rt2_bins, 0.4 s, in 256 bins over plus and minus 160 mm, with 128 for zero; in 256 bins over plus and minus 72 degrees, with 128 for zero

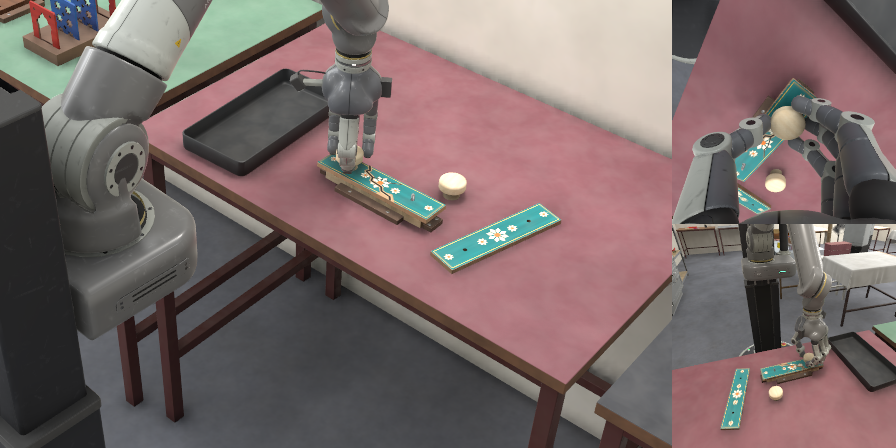R 636 83 867, 1 0 -100, 79 61 0, 42, tips 0 -28 175, 30 18 175, 0 37 179, -30 17 175. Base. Camera -555 -961 1988, 58 52 -63, 69 -73 3

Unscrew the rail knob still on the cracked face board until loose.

0 131 127 128 128 128 217 210 128 128 128 128 128 128 128 128 128 128 128 128 128 128 128
